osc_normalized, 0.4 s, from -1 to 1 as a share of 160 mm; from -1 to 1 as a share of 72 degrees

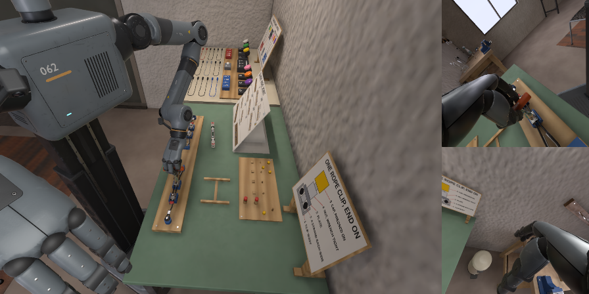R 477 -283 532, 0 0 -100, 100 0 0, 96, tips 17 -13 122, 29 106 123, 6 107 125, -18 107 121. L 238 129 132, 1 0 -100, -26 97 0, 9, tips 17 -33 123, 25 -61 124, 6 -56 124, -13 -42 58. Base. Camera 671 -299 794, -34 65 -68, 88 47 2

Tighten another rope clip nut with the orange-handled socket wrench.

[0.000, 0.000, 0.000, 0.000, 0.000, 0.000, -1.00, 0.000, 0.000, 0.000, 0.000, 0.000, 0.000, 0.000, 0.000, 0.000, 0.000, 0.000, 0.000, -0.002, -0.003, 0.001, 0.001, 0.001, -0.174, 1.00, 0.000, 0.000, 0.000, 0.000, 0.000, 0.000, 0.000, 0.000, 0.000, 0.000, 0.000, 0.000, 0.000, 0.000, 0.000]
